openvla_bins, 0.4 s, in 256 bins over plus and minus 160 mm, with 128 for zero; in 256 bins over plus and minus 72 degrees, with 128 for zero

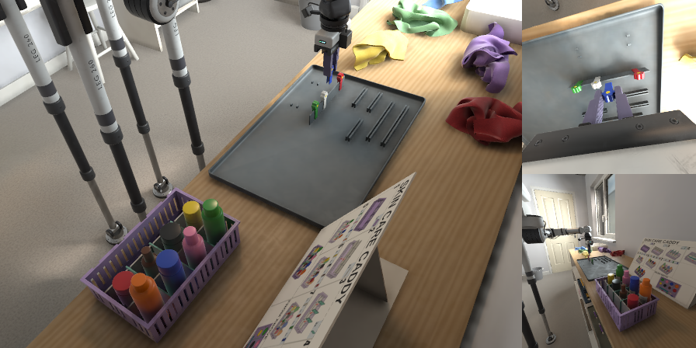R 184 -280 1155, 5 69 73, 54 -63 56, 21. Base. Camera 1554, -5 -69 -73

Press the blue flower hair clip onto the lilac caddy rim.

71 167 76 128 128 128 1 128 128 128
